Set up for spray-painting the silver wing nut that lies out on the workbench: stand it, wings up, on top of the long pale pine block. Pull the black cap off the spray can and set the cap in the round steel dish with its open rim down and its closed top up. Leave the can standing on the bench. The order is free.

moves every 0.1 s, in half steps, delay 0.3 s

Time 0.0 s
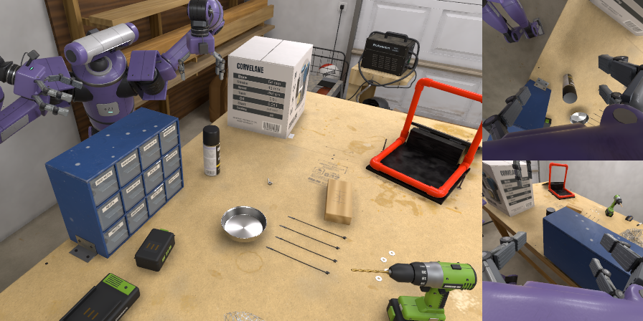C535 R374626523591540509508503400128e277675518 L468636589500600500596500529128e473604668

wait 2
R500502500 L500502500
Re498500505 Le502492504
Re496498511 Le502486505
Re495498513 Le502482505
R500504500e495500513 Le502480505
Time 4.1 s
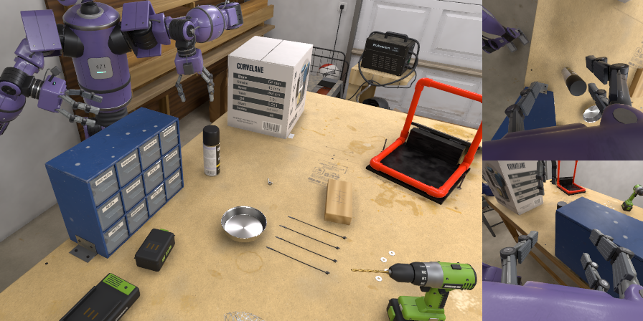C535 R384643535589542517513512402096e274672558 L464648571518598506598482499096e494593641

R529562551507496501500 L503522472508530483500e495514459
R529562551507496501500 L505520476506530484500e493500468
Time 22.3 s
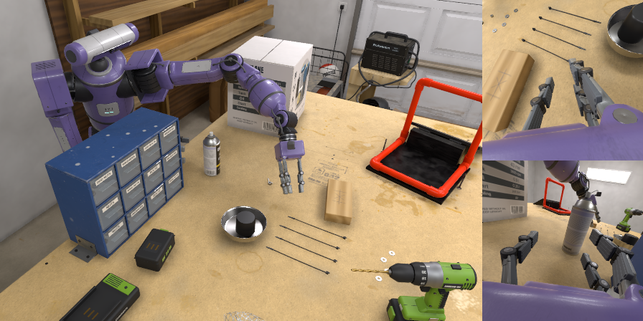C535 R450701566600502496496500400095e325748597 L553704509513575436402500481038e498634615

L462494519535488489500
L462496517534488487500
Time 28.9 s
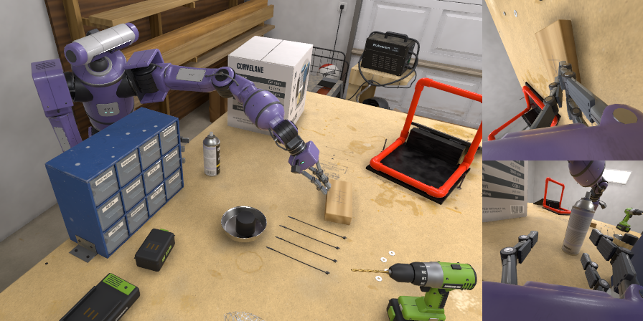C535 R450701566600502496496500400095e325748597 L584702511563574478429567523002e492640588

L518496496499520494500
L510498498
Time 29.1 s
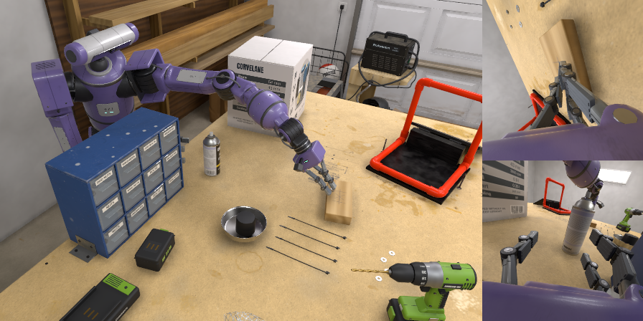C535 R450701566600502496496500400095e325748597 L588702510561573469434568532002e492642589

L504500498500502500500
hold
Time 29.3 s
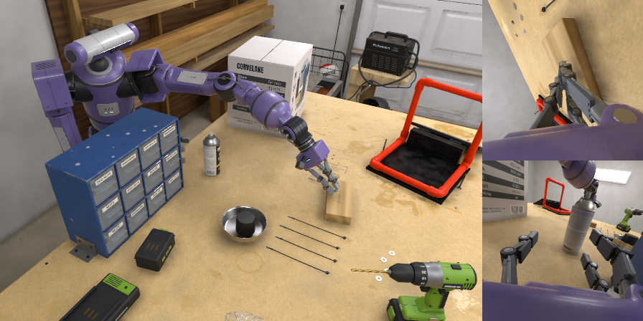C535 R450701566600502496496500400095e325748597 L590701509559571463439570537002e493645590

hold
hold
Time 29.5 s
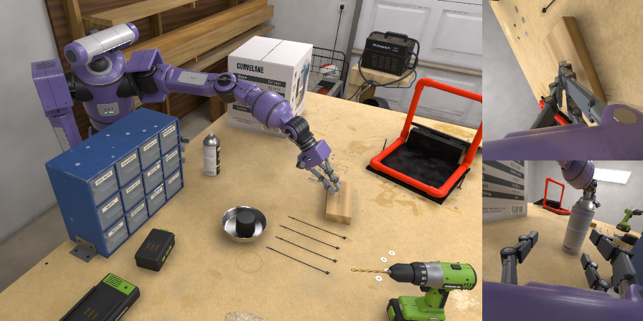C535 R450701566600502496496500400095e325748597 L591701509559571461441571539002e493646590

hold
hold
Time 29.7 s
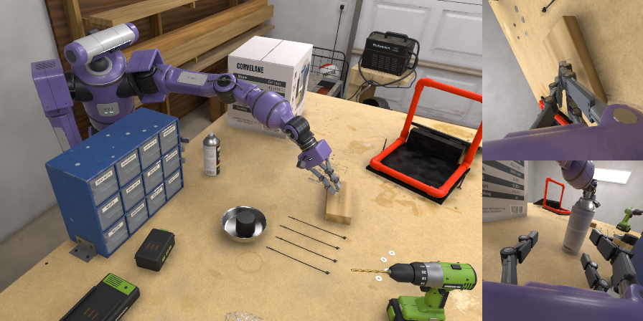C535 R450701566600502496496500400095e325748597 L591701509559571461440570539002e493646589

L499500498
hold
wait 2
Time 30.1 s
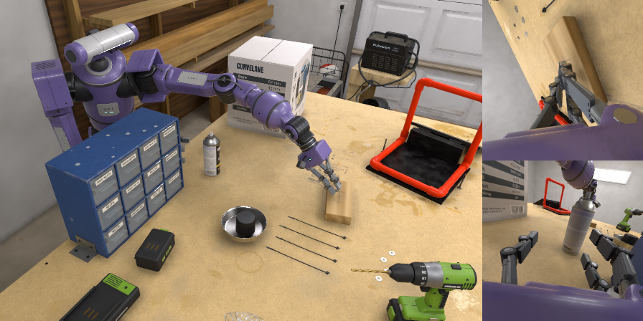C535 R450701566600502496496500400095e325748597 L591701509559571461440570539002e493646589

L499516498
L497528499
L499528498
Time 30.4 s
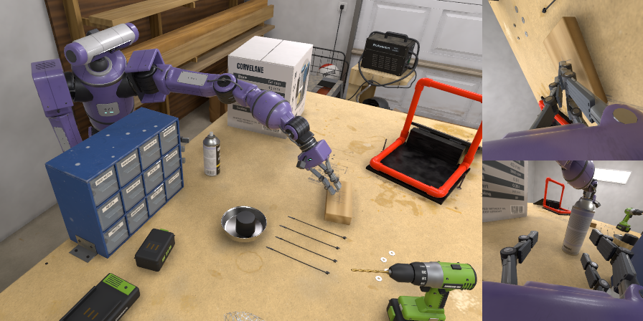C535 R450701566600502496496500400095e325748597 L591701509559571461440570539002e493646589

L501520502500500500510
L500510500500500500506
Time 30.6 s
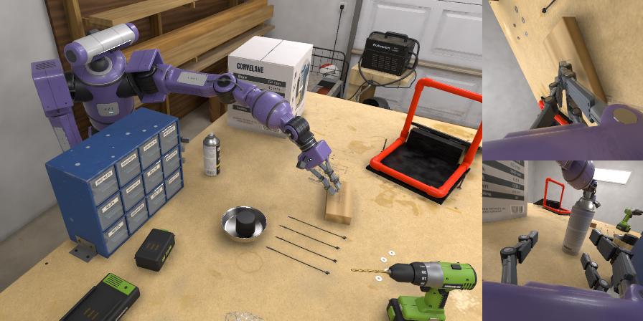C535 R450701566600502496496500400096e325748597 L591702509559571461440570539002e493647589

hold
hold
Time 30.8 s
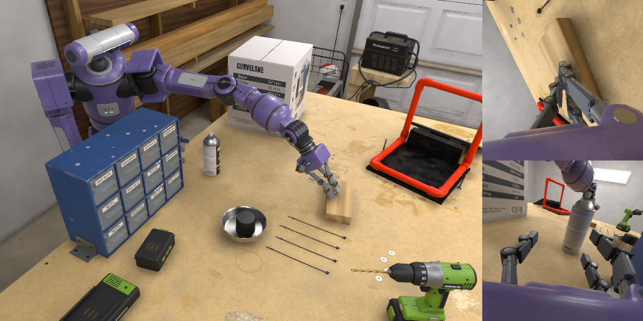C535 R450701566600502496496500400095e325748597 L591706509559571461440570539002e493649588

hold
hold
